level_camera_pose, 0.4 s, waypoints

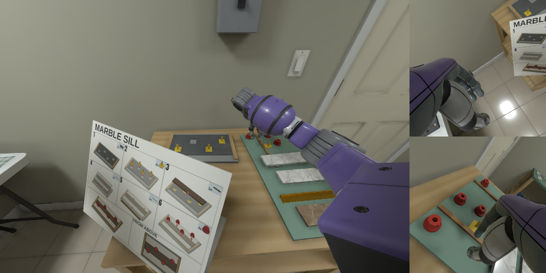R 243 388 532, 1 100 0, 96 -1 26, 9, tips 15 30 124, 15 64 125, 6 43 74, -10 40 66. L -497 43 135, 3 91 -42, 7 -42 -90, 30, tips 15 -24 125, 23 -69 125, 6 -69 125, -10 -40 66. Base. Head -33 36. Camera 467, 0 59 81, 100 0 0
R561597383501600500596499526009t500500500i500500500m500500500r500500500 L376511284503591458507458410030t500500500i500500500m500500500r500500500 B500500500 E500500

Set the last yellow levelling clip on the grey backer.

R580599384501600500600499503009 Lm500500501 E501500
